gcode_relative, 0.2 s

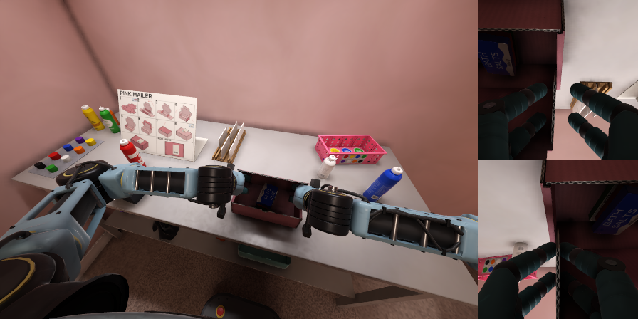R 458 -106 135, 67 0 -74, 1 100 1, 0, tips 19 -7 131, 19 7 131, -19 6 131, -19 -8 130. L 441 113 151, 64 0 -77, 0 100 0, 23, tips 19 20 131, 19 -19 131, -19 -21 131, -19 19 131. Base. Head 14 45. Camera 132 20 573, 69 18 -71, 25 -97 0

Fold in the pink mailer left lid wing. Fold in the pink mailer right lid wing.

T2 G91 G1 X-11.2 Y20.0 Z12.8 A2.9 B5.2 C-3.2 S24.4
